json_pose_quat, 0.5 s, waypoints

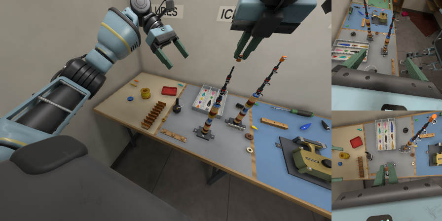R 585 -10 397, 42 5 -91, 12 -99 0, 11. L 612 183 338, -12 -77 -63, -99 16 -1, 109. Base. Head 26 46. Camera 202 36 505, 63 30 -72, 44 -90 0
{"right": {"position": [0.585, -0.010, 0.397], "rotation": [0.015, -0.975, -0.060, -0.215], "gripper": 0.011}, "left": {"position": [0.612, 0.183, 0.338], "rotation": [0.325, 0.584, -0.688, 0.282], "gripper": 0.109}, "base": [0.000, 0.000, 0.000], "head": [0.452, 0.800]}

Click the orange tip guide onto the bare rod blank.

{"right": {"position": [0.584, 0.002, 0.392], "rotation": [0.016, -0.975, -0.061, -0.215], "gripper": 0.006}}
